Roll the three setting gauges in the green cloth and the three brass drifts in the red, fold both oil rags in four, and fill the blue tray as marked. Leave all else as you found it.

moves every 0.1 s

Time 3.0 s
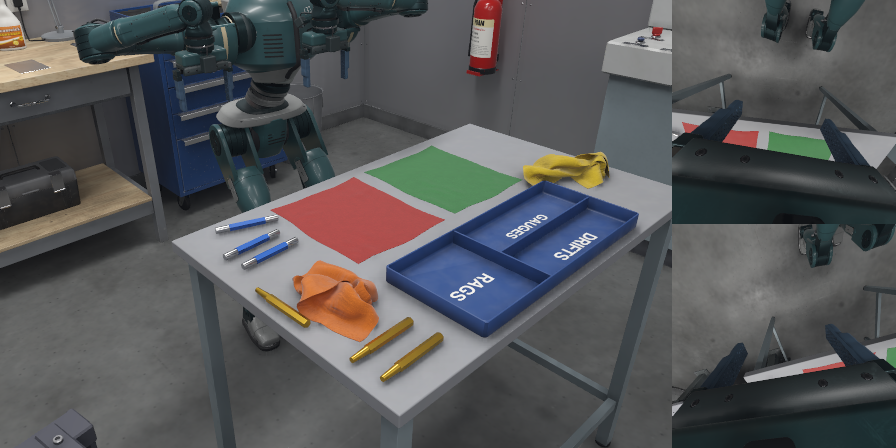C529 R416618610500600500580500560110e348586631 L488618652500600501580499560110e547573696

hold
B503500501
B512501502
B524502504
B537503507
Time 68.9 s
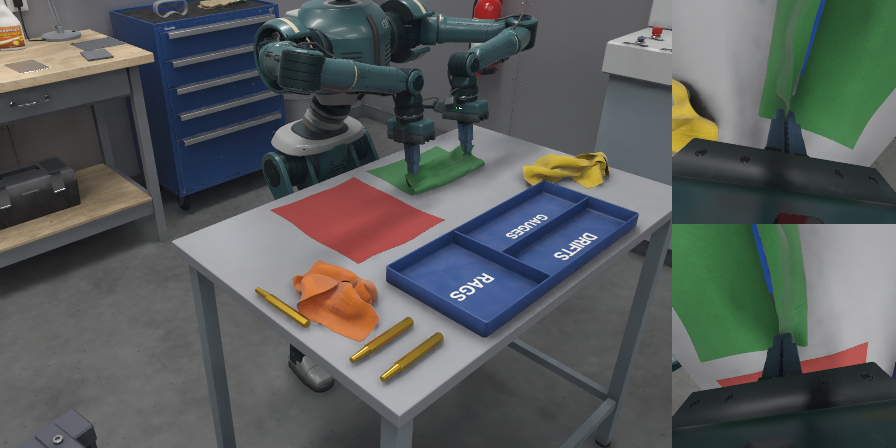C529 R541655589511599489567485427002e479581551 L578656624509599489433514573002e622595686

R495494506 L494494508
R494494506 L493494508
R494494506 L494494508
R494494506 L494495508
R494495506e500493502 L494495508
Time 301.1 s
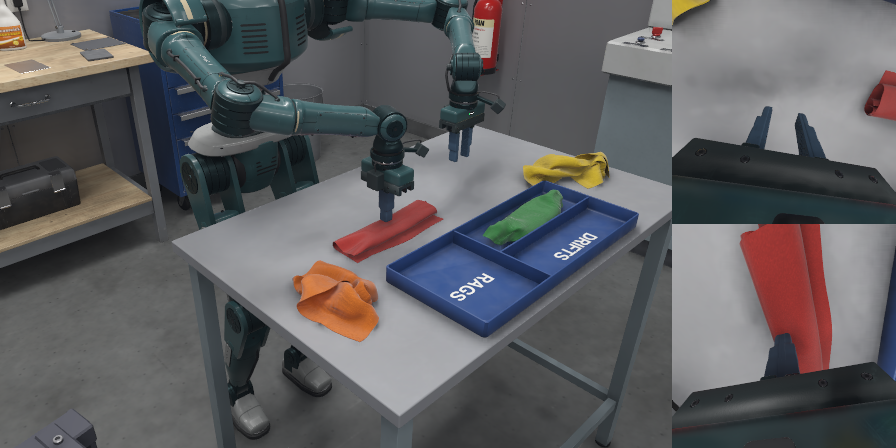C529 R521661539500600500567500426000e451590520 L568649595500600500426500433034e569577668

R507502492
R506501493
R506501493
R507502493
R507502492
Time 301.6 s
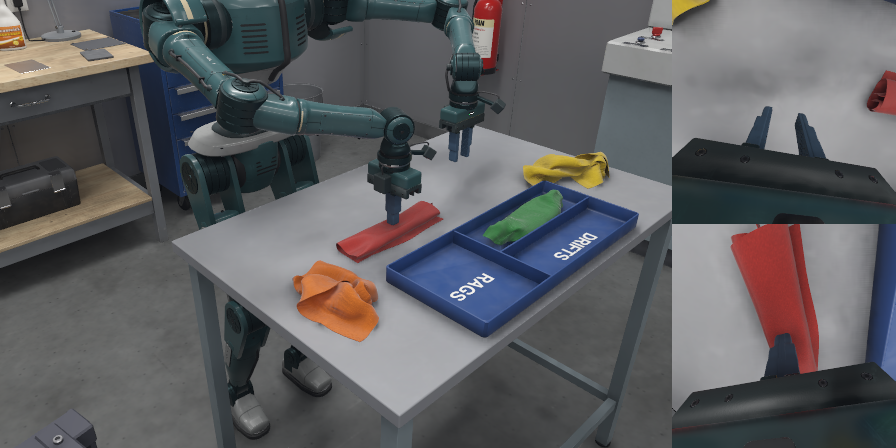C529 R525660535500600500567500426000e453589522 L568649595500600500426500433034e569577668

R506502493
R506502493
R507502493
R507502492
R506502492
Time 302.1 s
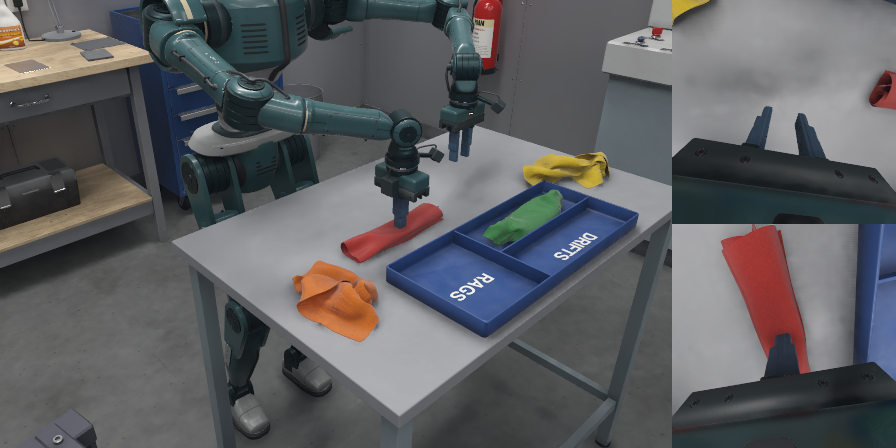C529 R528660532500600500567500426000e456589524 L568649595500600500426500433034e569577668

R506502492
R506502492
R506502493
R506502493
R506502493
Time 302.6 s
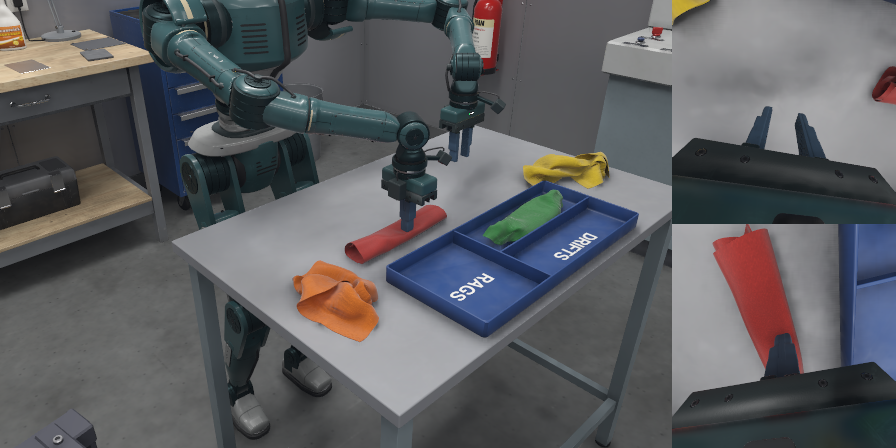C529 R531660528500600500567500426000e459589526 L568649595500600500426500433034e569577668

R507502492
R507502492
R505502494
hold
hold
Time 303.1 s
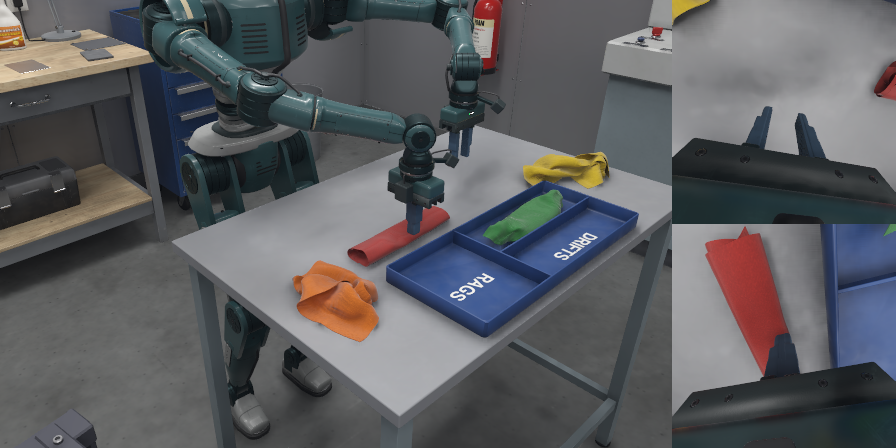C529 R534660525500600500567500426000e461589529 L568649595500600500426500433034e569577668

hold
hold
hold
R499500499499500500510 L500500498500502500500
R498496499499500500512 L499500496500504500506
R497490498 L497500494500507500500
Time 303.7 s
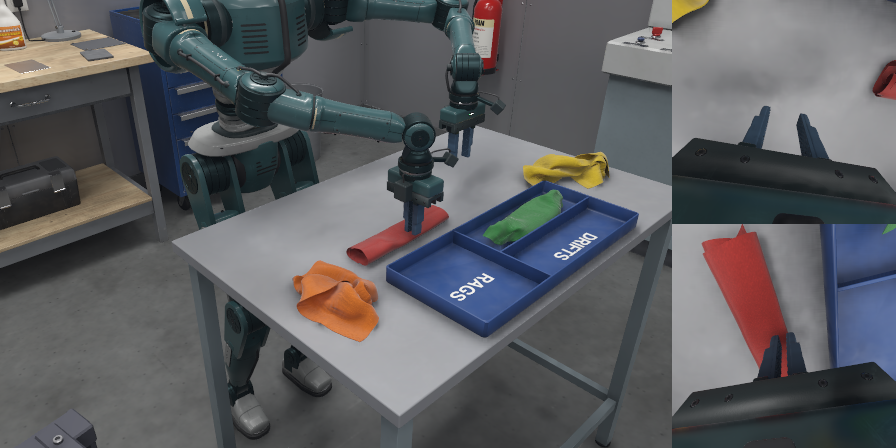C529 R533659525500600499567500426012e461588528 L567649594500600500424500435040e569577667

R495484498500499500515 L496500492500510500506
R493482497 L494500489500513500500
R492484496500500500510 L494500486500515500504
R491490496 L493500485499516500500
R491495496500500500506 L493500486499516499504
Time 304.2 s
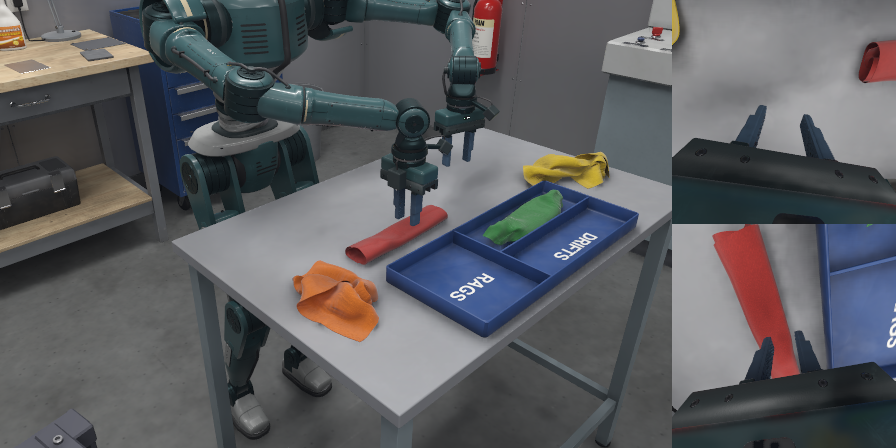C529 R530652523500600499568499426034e457585523 L565649587500600500410500456052e569577661

R491498496 L493500486500516499500
R490499495500500500505 L494500486500516500504
R490499495 L493501485500516500500
R489499495501500500506 L493501485500516500504
R490499495 L493500485500516500500
